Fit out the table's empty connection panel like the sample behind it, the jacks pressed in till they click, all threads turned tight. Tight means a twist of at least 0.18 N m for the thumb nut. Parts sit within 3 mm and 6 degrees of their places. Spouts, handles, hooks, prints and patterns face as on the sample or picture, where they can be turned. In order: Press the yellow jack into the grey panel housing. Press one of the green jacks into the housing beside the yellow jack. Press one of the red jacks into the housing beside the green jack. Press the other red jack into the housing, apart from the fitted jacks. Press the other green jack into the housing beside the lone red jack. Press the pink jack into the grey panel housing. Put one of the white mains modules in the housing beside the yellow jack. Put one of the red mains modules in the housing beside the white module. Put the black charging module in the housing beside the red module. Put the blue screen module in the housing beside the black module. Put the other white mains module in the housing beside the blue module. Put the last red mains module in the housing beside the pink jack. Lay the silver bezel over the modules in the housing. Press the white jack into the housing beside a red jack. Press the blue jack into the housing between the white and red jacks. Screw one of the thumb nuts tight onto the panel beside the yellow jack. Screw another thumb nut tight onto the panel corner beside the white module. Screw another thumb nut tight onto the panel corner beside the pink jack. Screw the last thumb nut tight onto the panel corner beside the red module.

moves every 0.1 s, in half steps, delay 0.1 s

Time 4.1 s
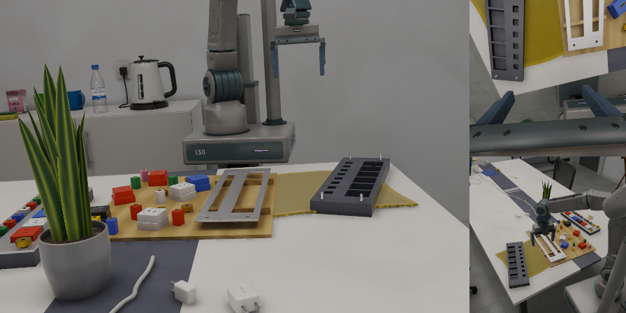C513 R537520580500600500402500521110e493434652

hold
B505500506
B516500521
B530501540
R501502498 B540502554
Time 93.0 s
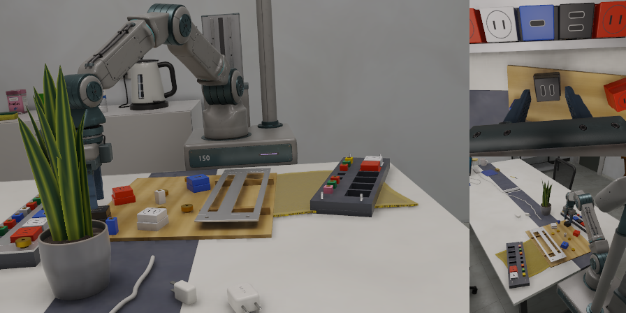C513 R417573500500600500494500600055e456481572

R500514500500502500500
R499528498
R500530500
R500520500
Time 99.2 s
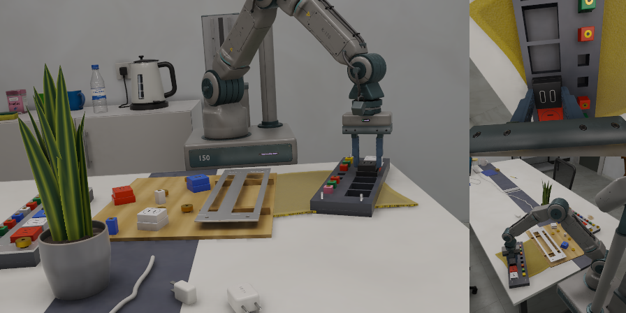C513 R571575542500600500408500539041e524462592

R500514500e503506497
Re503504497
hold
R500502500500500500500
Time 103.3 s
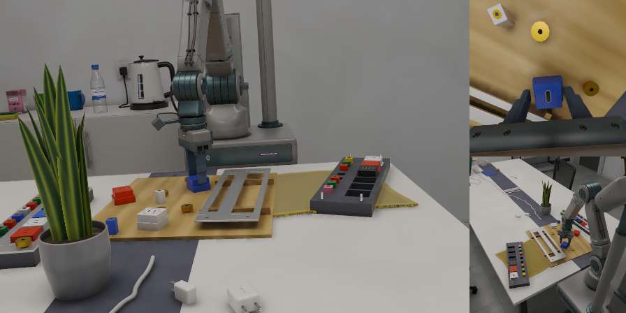C513 R467578551500600500458500591055e479447600

hold
R501500502500500500460
R501500502500500500460
R500500500500500500460
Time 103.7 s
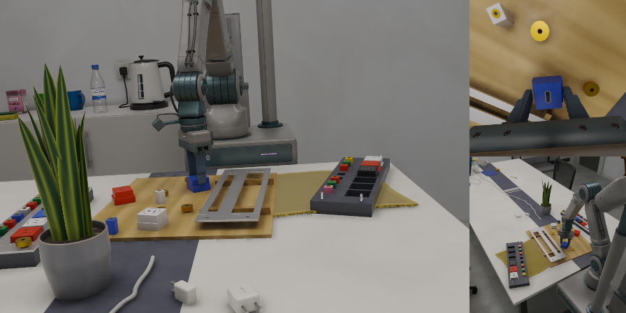C513 R467578552500600500458500591042e479447599

R500500500500500500490
R500500500500500500490
R500500500500500500490
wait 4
R500464500
R506430498
R533420493500494500500
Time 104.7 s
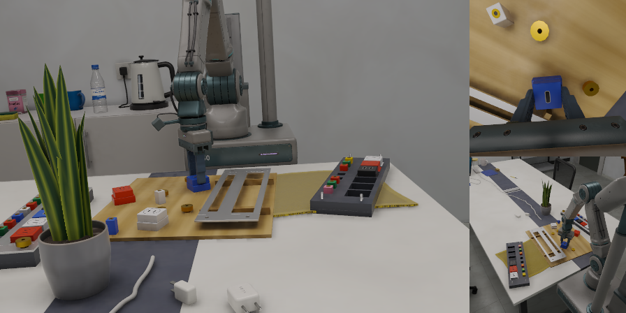C513 R467576551500600500458500591041e479446601

R568440485500488500500
R594468479500482500500
R604486478500480500500
R608498477500478500500
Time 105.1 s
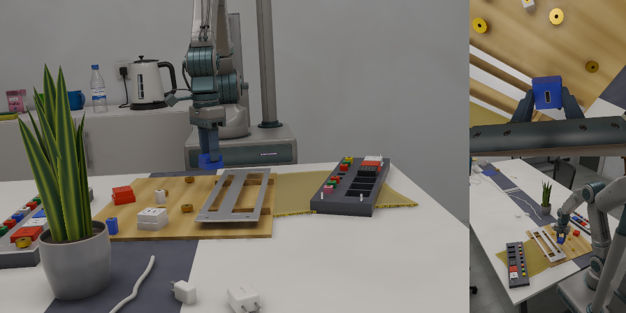C513 R478564549500600500451500587041e484441609

R607500475500476500500
R608500477500476500500
R606500478500476500500
R608500477499476498500
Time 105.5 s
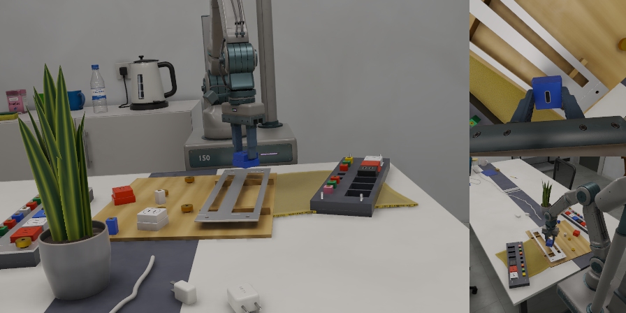C513 R500563544499600500438500578041e492443606

R607498475499478498500
R607500475500478500500
R607500475500476500500
R608500477500476500500e535526469
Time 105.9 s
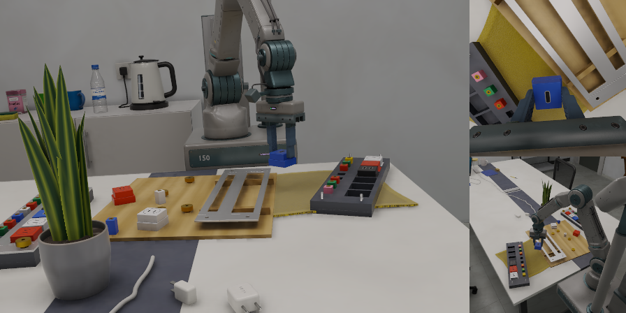C513 R522563539499600500426500567041e500447602

R606500478499476498500e535530469
R606504478499478498500
R606508478499478498500
R602510477500478500500
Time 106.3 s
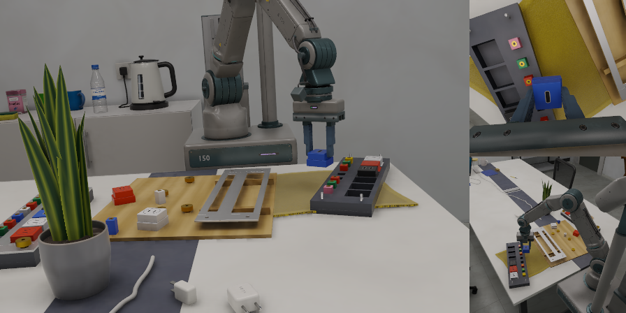C513 R544564535500600500416500554041e508453596

R592512480500478500500
R573510485500482500500
R551508490499488498500
R525504493
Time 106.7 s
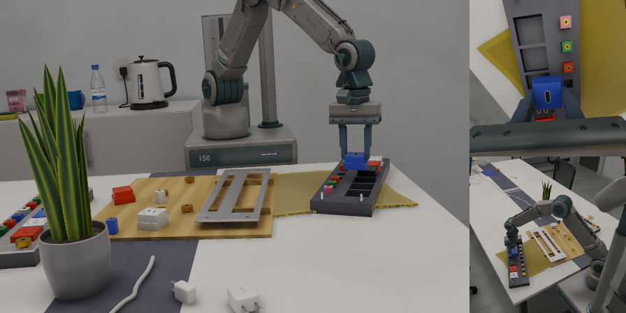C513 R563566531499600500409499541041e518461590

hold
hold
hold
hold
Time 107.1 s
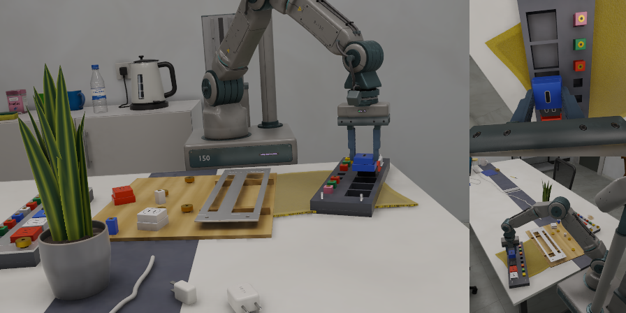C513 R566567530500600500408500539041e519463589

R500514500498500501500
R500526500
R500532500
R500524500498500501500
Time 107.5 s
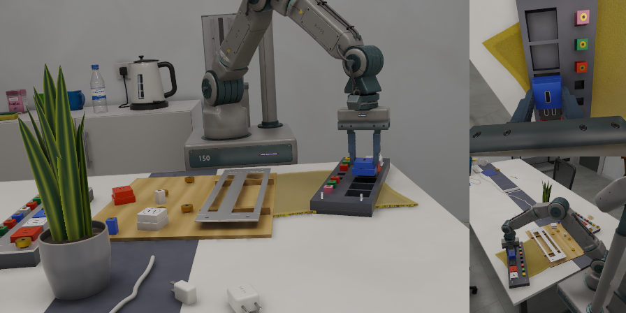C513 R566570530500600499408500539041e520463588

R500520500
R500518500
R498518499
R498518501
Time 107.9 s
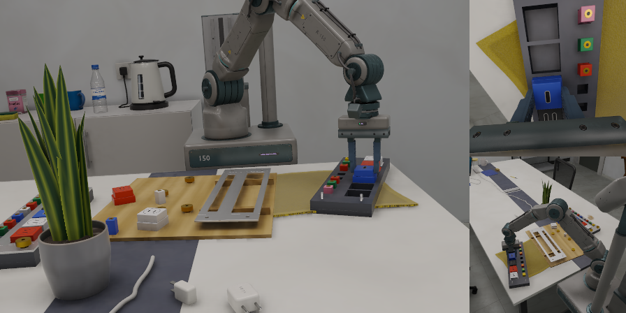C513 R566574530500600499408500539041e521465587

R500516500
R500514500
R500508500
hold
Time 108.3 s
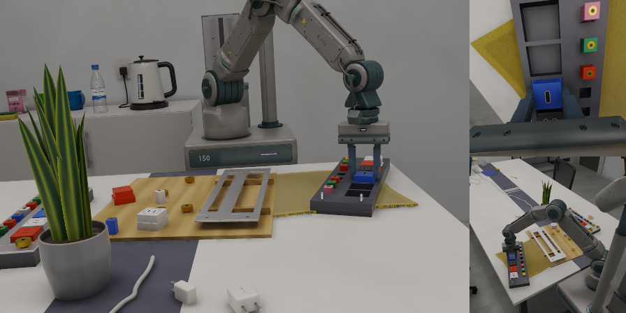C513 R566577530500600499408500539041e522467586

hold
R500502500500500500510
hold
hold
hold
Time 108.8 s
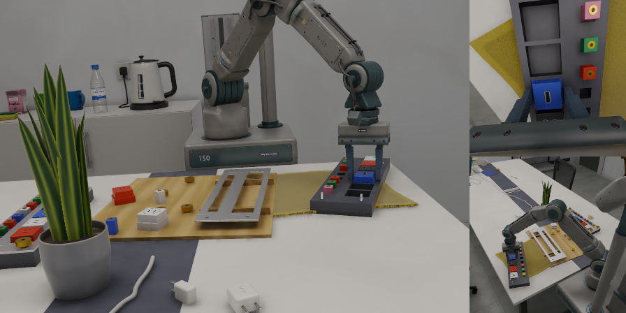C513 R566578530500600499408500539051e522467586

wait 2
R496476499500508500500
R489452497500518500504
R459446487500528500500
R427460477502534499500
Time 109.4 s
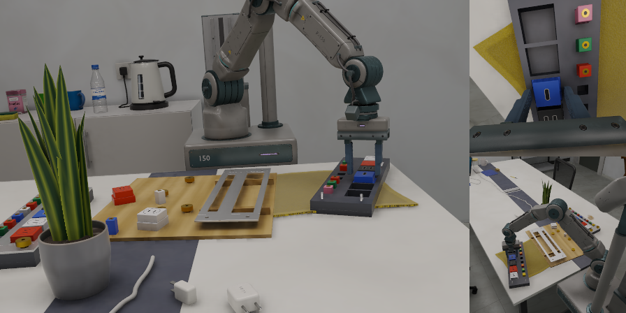C513 R565573529500600498410500544055e521465588

R403480467502536499500
R399490467500536500500
R396498465500536500500
R396500465500536500500
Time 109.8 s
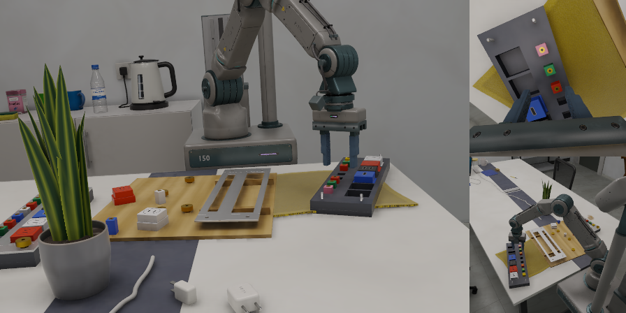C513 R548568524500600499423500564055e513460589

R394500464500536500500
R396500465500536500500
R394500464500536500500
R394500464500536500500
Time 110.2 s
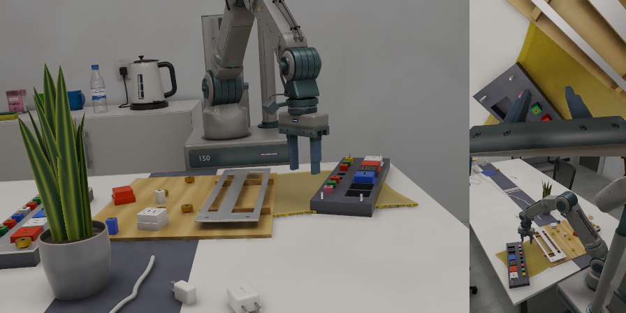C513 R527568517500600499442501582055e505459586

R396500465500538500500
R396500465500538500500e458510479
R396500465501536502500e456514477
R394500466500536500500e458516479
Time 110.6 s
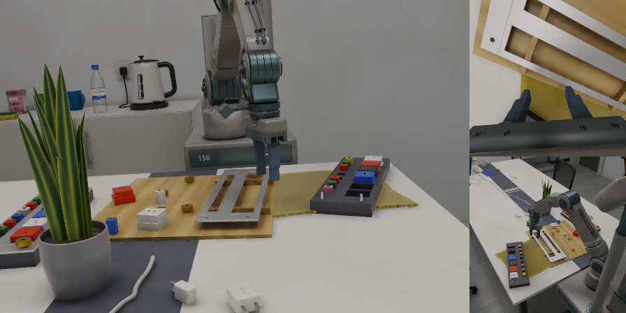C513 R506568509500600499466501594055e498461583

R396500465500536500500
R396500465500536500500
R396500463500536500500
R396502465500536500500
